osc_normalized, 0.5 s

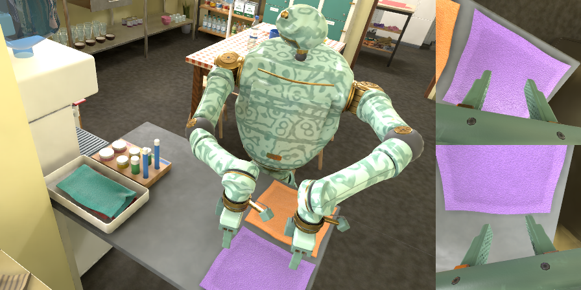R 624 -58 120, 2 1 -100, 100 1 2, 50. L 623 119 122, 3 1 -100, 100 2 3, 50. Base. Camera 1187 5 816, -79 -18 -58, -29 95 11

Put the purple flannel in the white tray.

[-0.068, 0.092, -0.108, -0.001, 0.041, -0.328, 0.09, 0.157, 0.071, -0.110, -0.002, 0.043, -0.325, 0.08, 0.000, 0.000, 0.000]
